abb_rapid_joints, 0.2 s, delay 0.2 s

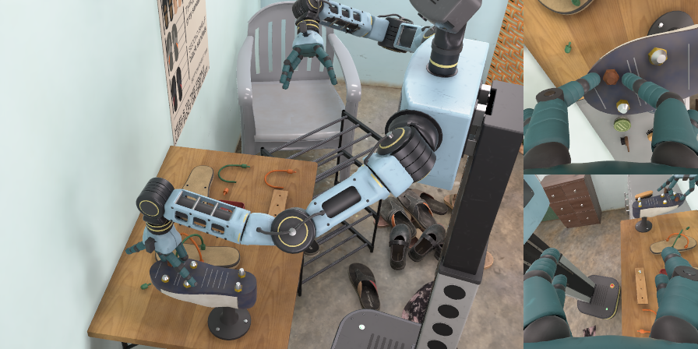R joints 48 51 -34 108 -55 88 -135, 389 -101 418, -30 80 -51, 95 24 -19, 112, tips 19 -66 131, 19 66 131, -19 66 131, -19 -66 131. L joints 47 38 -22 58 -138 98 166, 556 437 182, 0 0 -100, -99 16 0, 24, tips 19 20 131, 19 -20 132, -19 -94 113, -19 94 113. Torso joints 867. Base. Camera -13 1266 1341, 27 -70 -66, -93 -37 0
T_ROB_R: MoveAbsJ [48.0,50.9,-34.5,108.3,-55.5,87.7,-135.2], vmax, fine, tool0;
T_ROB_R: g_MoveTo 111.7;
T_ROB_R: Set_thumb [18.6,-65.9,131.2];
T_ROB_R: Set_index [18.6,65.7,131.2];
T_ROB_R: Set_middle [-18.6,65.7,131.2];
T_ROB_R: Set_ring [-18.6,-65.7,131.2];
T_ROB_L: MoveAbsJ [46.6,37.6,-22.2,57.9,-138.1,98.2,166.4], vmax, fine, tool0;
T_ROB_L: g_MoveTo 23.6;
T_ROB_L: Set_thumb [18.8,20.1,131.4];
T_ROB_L: Set_index [18.6,-19.7,131.6];
T_ROB_L: Set_middle [-18.6,-94.4,113.1];
T_ROB_L: Set_ring [-18.6,94.5,113.0];
Set_torso [866.6];
Set_base [0.0,0.0,0.0];

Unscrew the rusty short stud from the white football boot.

T_ROB_L: MoveAbsJ [52.1,38.2,-31.2,53.4,-132.6,95.2,119.4], vmax, fine, tool0;
T_ROB_L: Set_thumb [18.8,20.6,131.2];
T_ROB_L: Set_index [18.6,-19.9,131.5];
T_ROB_L: Set_middle [-18.6,-94.0,113.4];
T_ROB_L: Set_ring [-18.6,94.3,113.2];
Set_base [0.0,0.1,0.0];
